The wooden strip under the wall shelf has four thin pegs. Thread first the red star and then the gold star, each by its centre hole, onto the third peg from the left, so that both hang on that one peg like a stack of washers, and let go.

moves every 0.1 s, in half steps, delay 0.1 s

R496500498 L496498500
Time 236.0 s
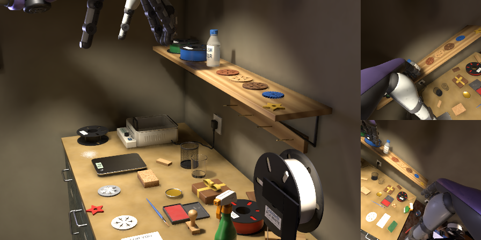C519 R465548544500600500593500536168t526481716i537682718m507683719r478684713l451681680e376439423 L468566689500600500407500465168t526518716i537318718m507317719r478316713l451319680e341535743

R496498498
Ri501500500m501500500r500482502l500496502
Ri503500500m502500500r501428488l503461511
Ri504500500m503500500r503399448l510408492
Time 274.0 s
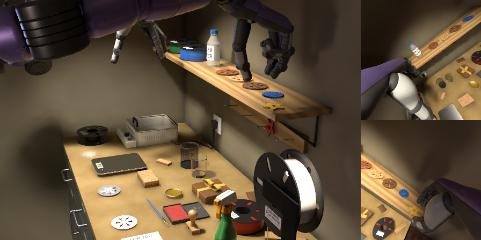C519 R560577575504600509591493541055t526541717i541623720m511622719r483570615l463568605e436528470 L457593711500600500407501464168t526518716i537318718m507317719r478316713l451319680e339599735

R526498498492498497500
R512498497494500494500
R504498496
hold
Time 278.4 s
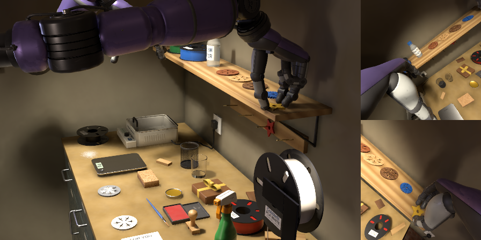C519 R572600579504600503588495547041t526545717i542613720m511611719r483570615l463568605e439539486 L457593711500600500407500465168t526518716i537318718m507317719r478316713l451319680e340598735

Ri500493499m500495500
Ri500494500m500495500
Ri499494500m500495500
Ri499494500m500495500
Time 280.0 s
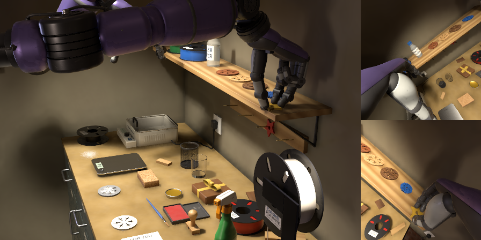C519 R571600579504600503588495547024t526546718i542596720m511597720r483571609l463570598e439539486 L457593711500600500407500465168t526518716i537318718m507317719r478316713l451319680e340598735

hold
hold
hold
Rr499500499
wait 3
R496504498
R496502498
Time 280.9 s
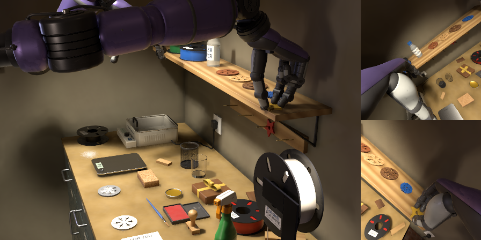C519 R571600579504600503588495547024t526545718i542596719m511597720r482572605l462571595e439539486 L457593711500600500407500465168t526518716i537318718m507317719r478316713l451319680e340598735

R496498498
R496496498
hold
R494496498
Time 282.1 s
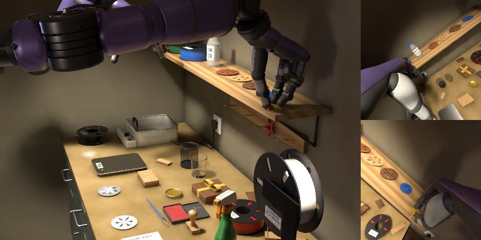C519 R572599579504600503588495547014t527553717i541593720m511593720r483574601l462572592e439538486 L457593711500600500406500465168t526518716i537318718m507317719r478316713l451319680e340598735

R494502498500500500500t500503500i500507500m500511500l500500505
R494500498498502502500t500501500i501514500r500498511l500499507
R496500500498504502500t500499501i500511500m500513501r499499508l500499505
R494500500498506502500i500509500r499500506l501499503
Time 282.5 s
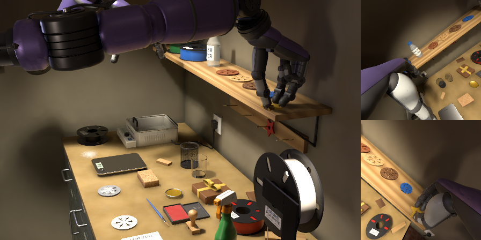C519 R571599579502600502589497546022t527555717i542604719m511604719r483571609l462571598e439538488 L457593711500600500407500465168t526518716i537318718m507317719r478316713l451319680e340598735

R492502501498506502500r500500504l501500503
R492504499498504502500t500498501l501500503
R494504498498502502500r500499503
Rl501499502
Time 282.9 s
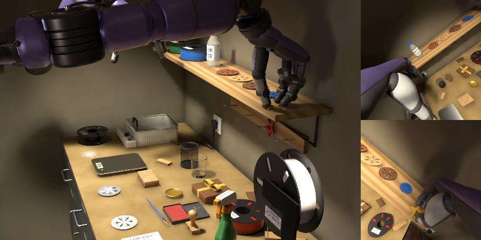C519 R571599579500600501590500543028t526556718i542609719m511610720r483571614l462570602e439537491 L457593711500600500407500465168t526518716i537318718m507317719r478316713l451319680e340598735

R494506498t501497501
Rt501496501l501499501
Rt501505500i500495500m500494500
Rl500499501
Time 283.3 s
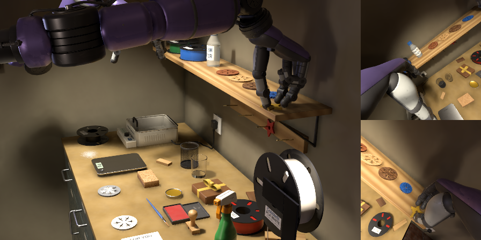C519 R571599579499600500590501543028t526555718i542609719m511610720r483570616l463569604e439537493 L457593711500600500406500465168t526518716i537318718m507317719r478316713l451319680e340598735

Rt500505500i500494500m500494500
Rt500504500i500494500m500494500
Rt500504500i500494500m500494500
Rt500505500i499494500m500500499
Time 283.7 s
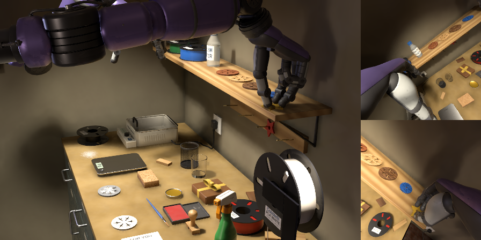C519 R571599579499600500590500543015t526560718i542602720m511602720r482570616l462568604e439537493 L457593711500600500407500465168t526518716i537318718m507317719r478316713l451319680e340598735

Rt500501500i499493500
Ri500493499
Rt501504499i500496499m500498500
Rt501508498i499497498m500497499r500500498l501501498
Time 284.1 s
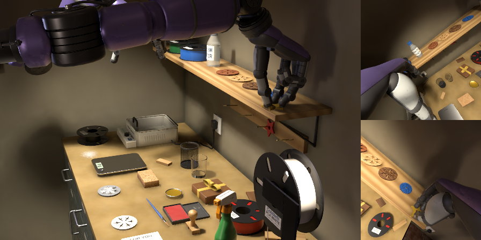C519 R571599580499600500590500543013t526560718i542596720m511603719r482570616l462568604e439537493 L457593711500600500407500465168t526518716i537318718m507317719r478316713l451319680e340598735

Rt501511497i498496498m500496498r500500495l501501495
Rt501513497i498494498m500495498r500500495l502501495
Rr500500495l501501496
Rr500501495l501501496
Rr500501495l501501496
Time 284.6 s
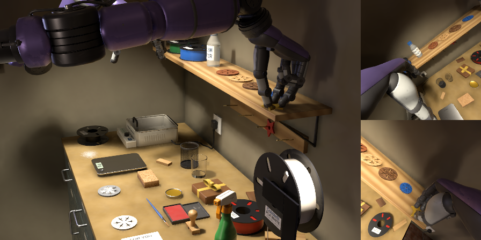C519 R571599580499600500590500543012t526561718i542597720m511603720r483570610l463570599e439537493 L457593711500600500407500465168t526518716i537318718m507317719r478316713l451319680e340598735

R494508498r500501495l500501496
Rr500501495l500501496
Rr500501495l500501496
Rr499501496l500501496
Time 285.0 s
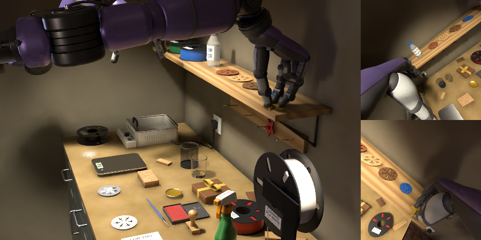C519 R571599580499600500590500543012t525562718i542597720m511603720r483571603l462571593e439537493 L457593711500600500406500465168t526518716i537318718m507317719r478316713l451319680e340598735

Rr499502497l500501497
hold
Rr500503498l500501499
hold
hold
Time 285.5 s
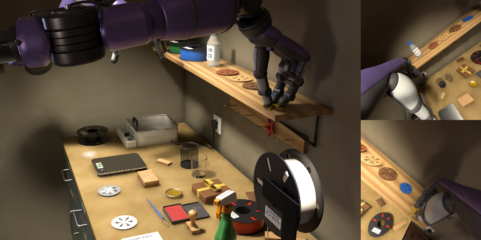C519 R571599580499600500590500543012t525562718i542597720m511603720r483575598l461573589e439537493 L457593711500600500407500465168t526518716i537318718m507317719r478316713l451319680e340598735

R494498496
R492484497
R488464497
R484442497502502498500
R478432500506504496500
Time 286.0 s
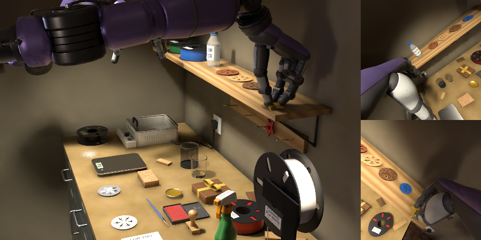C519 R571597579499600500590501543011t526563718i542597720m511603720r483575598l461573589e439536492 L457594711500600500407500465168t526518716i537318718m507317719r478316713l451319680e340598735

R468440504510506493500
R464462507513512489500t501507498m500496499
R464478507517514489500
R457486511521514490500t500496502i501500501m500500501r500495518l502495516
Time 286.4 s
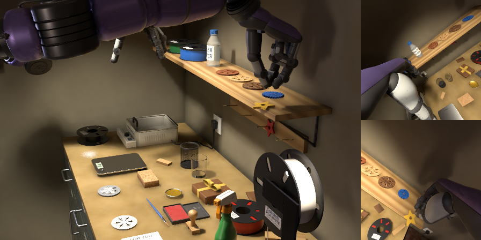C519 R566585581507600507593491537000t527572716i541592718m511598718r483575598l461573589e437531478 L457593711500600500406500465168t526518716i537318718m507317719r478316713l451319680e340598735

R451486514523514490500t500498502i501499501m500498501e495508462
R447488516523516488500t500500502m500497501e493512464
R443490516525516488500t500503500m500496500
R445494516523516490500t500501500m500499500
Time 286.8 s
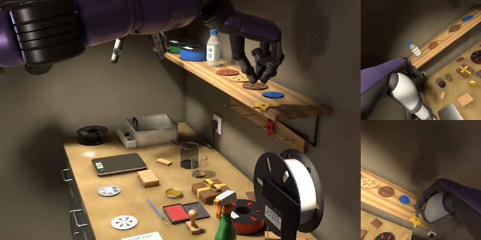C519 R557582584521595523594474521000t526570718i542591720m511596719r483570615l463568604e434530459 L457593711499600500406499465168t526518716i537318718m507317719r478316713l451319680e340598735

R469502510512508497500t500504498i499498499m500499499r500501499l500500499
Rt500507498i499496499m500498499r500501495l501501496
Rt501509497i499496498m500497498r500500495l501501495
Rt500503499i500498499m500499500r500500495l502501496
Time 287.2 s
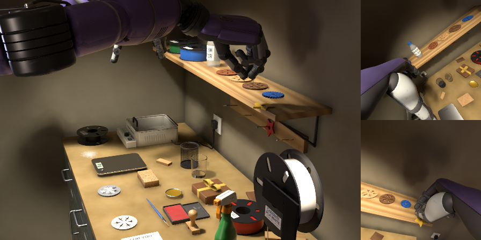C519 R550580587530590531593466510000t526573717i541591719m511593718r483571614l463569603e432533452 L457593711500600500406500465168t526518716i537318718m507317719r478316713l451319680e340598735

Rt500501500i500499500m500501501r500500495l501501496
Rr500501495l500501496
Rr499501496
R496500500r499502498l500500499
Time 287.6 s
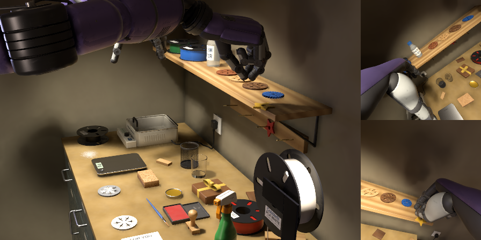C519 R550580587527591531594468512000t526573717i542591720m511593719r483571607l463570596e432532452 L457593711500600500406500465168t526518716i537318718m507317719r478316713l451319680e340598735

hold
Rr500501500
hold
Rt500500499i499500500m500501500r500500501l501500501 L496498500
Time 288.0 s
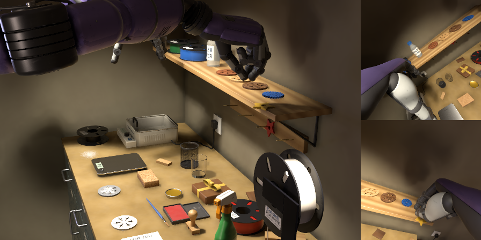C519 R550581587527591531594468512000t526573717i542591720m511593719r483572605l462570596e432533452 L457594711500600500406500465168t526518716i537318718m507317719r478316713l451319680e340598735

R498498498498504502500t500490501i502515503m500511501r500499503l501499503 L496500500
R500496496496508504500t501482501i501520501m500517500r500499503l501497505
R502492496495510508500t500471501i500524500m500524500r500500503l501497505
R504492496493512511500t500477500i498516499m500519500r500500504l501499504
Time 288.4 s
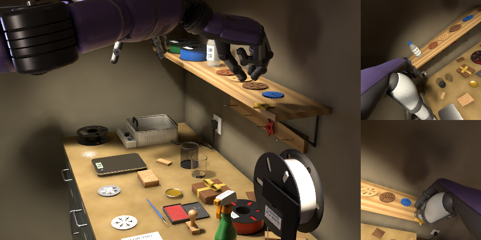C519 R551581587527592529595470509015t526563718i543604722m511604719r483571608l463569599e433532454 L457594711500600500407500465168t526518716i537318718m507317719r478316713l451319680e339599735

R506492496493514511500t500487499i499512498l500500503
R506492494491516511500i500506499r500500504l500501502
R506492494491516509500r500500503l500501502 L498498498
R506492494491516509500r500499503
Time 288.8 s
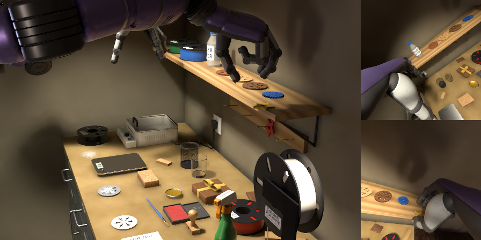C519 R552580585521595522598479500055t526541717i541622719m511623719r483571613l463568603e434527462 L457594711500600500407500464168t526518716i537318718m507317719r478316713l451319680e339599735

R507494491491516511500
R508492493491516511500
R506492494491516509500
R506492494491516509500
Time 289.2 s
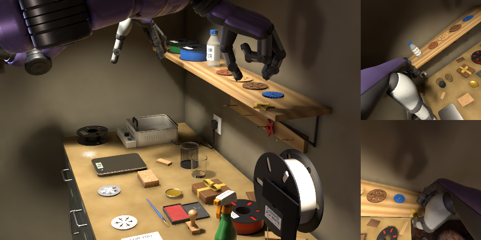C519 R554579583514598514599487489056t526540717i542623720m511623719r483570616l463568605e435524474 L457594711500600500407500464168t526518716i537318718m507317719r478316713l451319680e339599735

R506492494491516509500
R508494493491514509500
R508494493490514507500
R506494494490514507500
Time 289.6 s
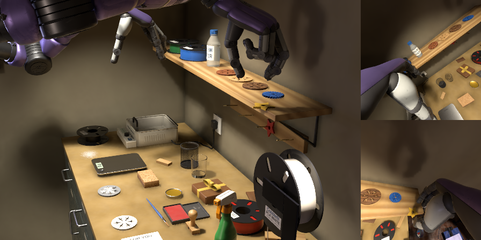C519 R556578581506600507598495478056t526540717i542623720m511623719r483570616l463568605e435521487 L457594711500600500407500464168t526518716i537318718m507317719r478316713l451319680e339599735

R504494494492512505500
R502496494494510504500
R498498496494508502500
R498498496
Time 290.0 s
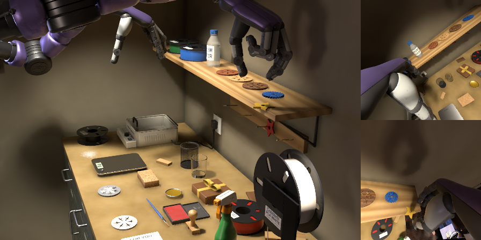C519 R557577580500600502595501469056t526540717i542623720m511623719r483570616l463568605e435520500 L457594711500600500407500464168t526518716i537318718m507317719r478316713l451319680e339599735

R496498498498502498500
hold
hold
hold
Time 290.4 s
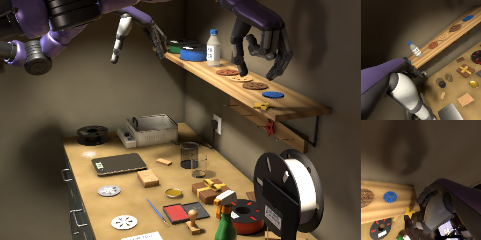C519 R557577579499600500594501467056t526540717i542623720m511623719r483570616l463568605e434519503 L457594711500600500406500465168t526518716i537318718m507317719r478316713l451319680e339599735

hold
hold
R498506498
R502516498
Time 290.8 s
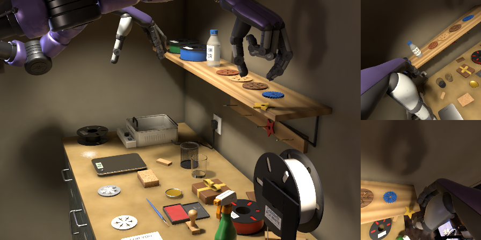C519 R558577580500600500594500467056t526540717i542623720m511623719r483570616l463568605e435519502 L457594711500600500406500465168t526518716i537318718m507317719r478316713l451319680e339599735

R510532497
R514542497
R516546499500502498500
R514544499
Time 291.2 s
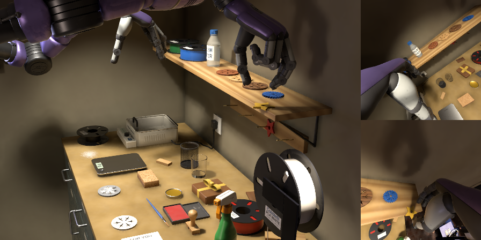C519 R561585579499600500594501467056t526540717i542623720m511623719r483570616l463568605e435523504 L457594711500600500407500465168t526518716i537318718m507317719r478316713l451319680e339599735

R508538499502502498500
R504530498
R500524496
R498522496
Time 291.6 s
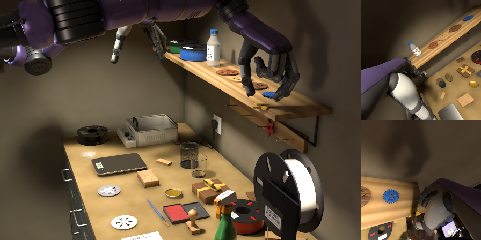C519 R564594579499600500594501466056t526540717i542623720m511623719r483570616l463568605e436528507 L457594711500600500407500465168t526518716i537318718m507317719r478316713l451319680e339599735

R498520498
R498520498500500498500
R496516498
R494512498
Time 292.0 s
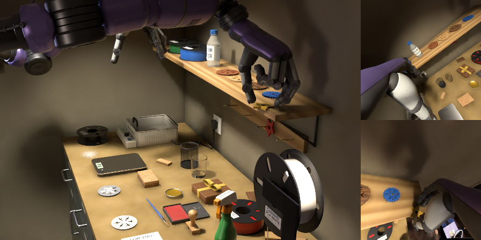C519 R565599579500600500594500466056t526540717i542623720m511623719r483570616l463568605e437530506 L457594711500600500407500465168t526518716i537318718m507317719r478316713l451319680e339599735

hold
R494502498
hold
hold
Rt500503500i500495500m500496500
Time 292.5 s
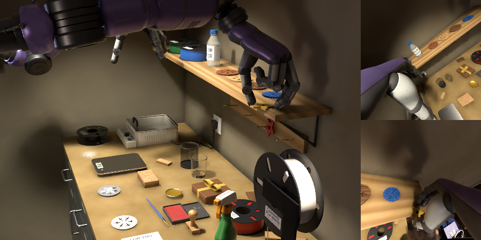C519 R565600579501600500594499466056t526540717i542623720m511623719r483570616l463568605e437531505 L457594711500600500407500465168t526518716i537318718m507317719r478316713l451319680e339599735

Rt500504500m500495500
Rt500504500i500494500m500495500
Rt500503500i500494500m500495500
Rt500503501i500493500m500495500
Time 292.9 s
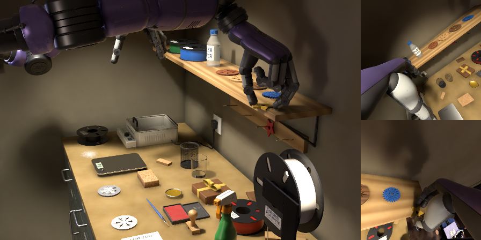C519 R565600579501600500594499466047t527545717i542619720m511618719r483570616l463568605e437531505 L457594711500600500407500465168t526518716i537318718m507317719r478316713l451319680e339599735

Rt500503500i500493499m500495500
Rt499504500i500493499m500495500
Rt499505500i500494500m500495500
Ri499495500m500495500
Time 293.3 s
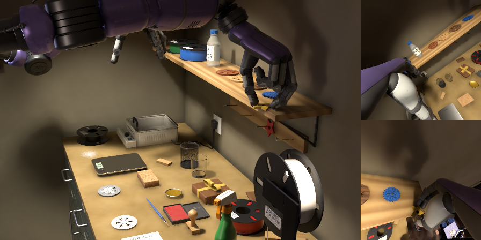C519 R565600579501600500594499466036t526549718i542611719m511611719r483570616l463568605e437531505 L457594711500600500407500465168t526518716i537318718m507317719r478316713l451319680e339599735

Rt500505500i499494500m500495500
Rt500505500i500494500m500495500
Rt500505500i500494500m500495500
Rt500500499i500493500m500494500
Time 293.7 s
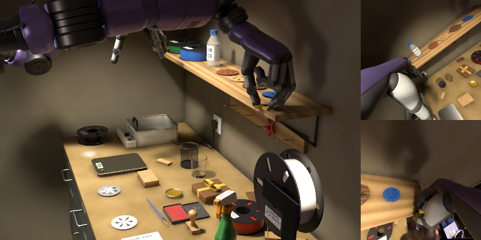C519 R565600579501600500594499466025t526554718i542605720m511605720r483570616l463568605e437531505 L457594711500600500407500465168t526518716i537318718m507317719r478316713l451319680e339599735

Rt500499499i500492499m500494499
Ri499492499m500500499
Ri499492499
Ri499493499
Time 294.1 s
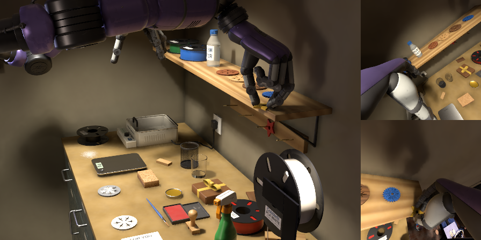C519 R565599579501600500594499466022t526552717i542599720m511601719r483570616l463568605e437531505 L457594711500600500407500465168t526518716i537318718m507317719r478316713l451319680e339599735

Rt501502500i500497499m500499500
Rt501506499i499497498m500497499r500501498l501500498
Rt501507499r500500495l501501495
Rt501507499i499496499m500498500r500500495
Rt501507499r500500495l500501496
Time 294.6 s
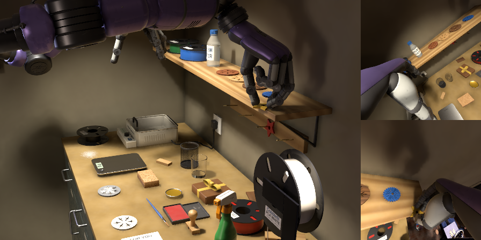C519 R565600579500600500594500466020t526552718i542596719m511601719r483571613l463569602e437531505 L457594711500600500407500465168t526518716i537318718m507317719r478316713l451319680e339599735

Rt501507499i499496499m500497499r499501495l500501496
Rt501508499i499495499m500496499r499501495l500501496
R494504498t501508498i499494498m500495498r500501495l501501496
Rt501508498r500501495l501501496
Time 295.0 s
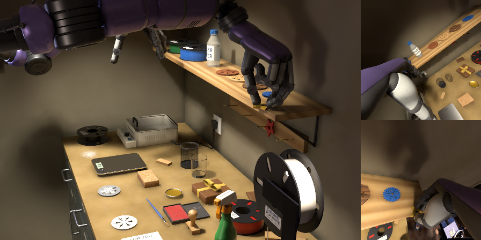C519 R565599579500600500594500466015t526556717i541595720m511600719r483571606l462571596e437531505 L457594711500600500407500465168t526518716i537318718m507317719r478316713l451319680e339599735

hold
Rt501508498r499502496l500501496
hold
hold
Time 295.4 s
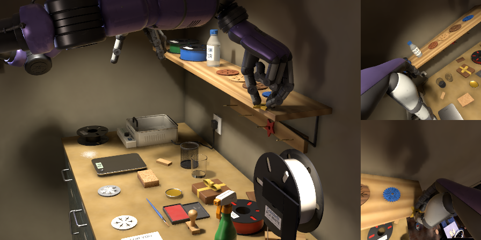C519 R565599579500600500594500466013t526557717i542594719m511600719r483572601l462572592e437531505 L457594711500600500407500465168t526518716i537318718m507317719r478316713l451319680e339599735

Rr500502498l500501499
hold
hold
R494494498
R494484498
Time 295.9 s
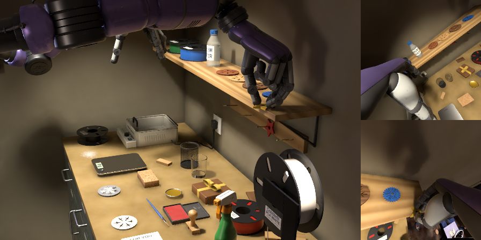C519 R564599579500600500594500466013t526557717i542594719m511600719r483574598l461573589e437531505 L457594711500600500407500465168t526518716i537318718m507317719r478316713l451319680e339599735

R494466498
R492452499t500504499i499497499m500497499r499501499
R490446501502500498500t500505499
R486450503502502496500t500504499r499501500
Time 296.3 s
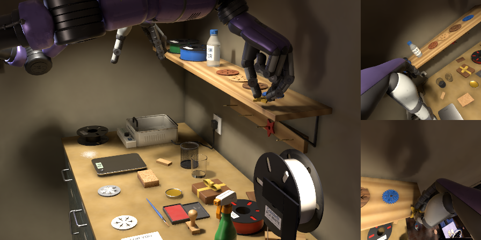C519 R564592579500600500594500466013t526557717i542593719m511599719r482575598l461573589e436528506 L457594711500600500407500465168t526518716i537318718m507317719r478316713l451319680e339599735

R476460506505504492500
R465466513509504485500t501506499i499496499
R455476515513504483500t501507499m500496499
R449482518513504483500t501507498m500496498
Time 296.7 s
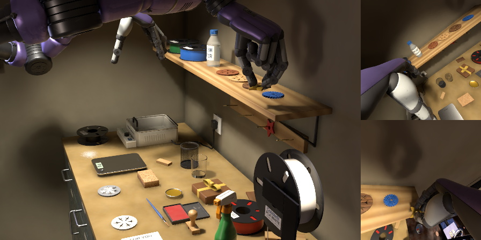C519 R559584582511599506592492463012t526557717i542593719m511599719r482575598l461574589e436523497 L457594711500600500406500465168t526518716i537318718m507317719r478316713l451319680e339599735

R447488520515506483500
R444490524515506483500r500501499
R442490524515506483500
R442488524515506485500
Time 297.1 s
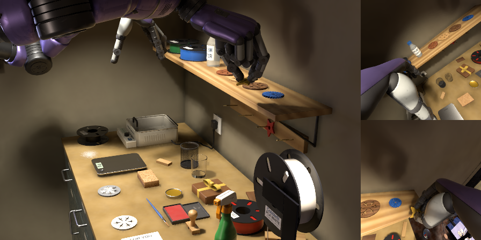C519 R549581587530594516588480457012t526557717i542593719m511599719r482575598l461574589e435521481 L457594711499600500406500465168t526518716i537318718m507317719r478316713l451319680e340598735

R442488524515506485500
R442492524515506483500
R442494526515506483500
R444494526513506483500
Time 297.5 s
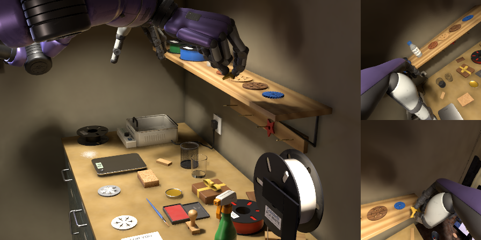C519 R537577593547584526581471449012t526557717i542593719m511599719r482575598l461573589e434521474 L457594711500600500406500465168t526518716i537318718m507317719r478316713l451319680e340598735

R448492524513506483500
R450494524511506485500
R459496519509504487500
R467496516507504489500
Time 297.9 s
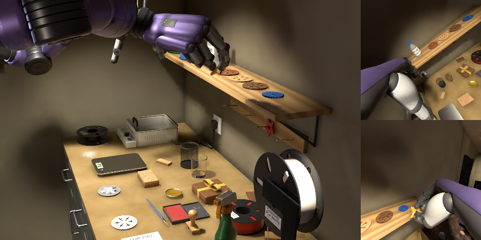C519 R527575598560573532573465442012t526557717i542593719m511599719r482575598l461573589e435523474 L457594711500600500406500465168t526518716i537318718m507317719r478316713l451319680e340598735

R477498512506502494500
R483500509504502496500
R488500503
hold
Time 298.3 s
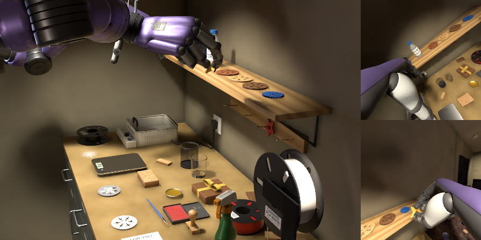C519 R523574600566567534570463439012t526557717i542593719m511599719r482575598l461573589e436524477 L457594711500600500406500465168t526518716i537318718m507317719r478316713l451319680e339599735

Rt500505499i499497499m500497499
hold
hold
R498500500r500500501 L498500498
R498508500e507526516 L498506498e511510487
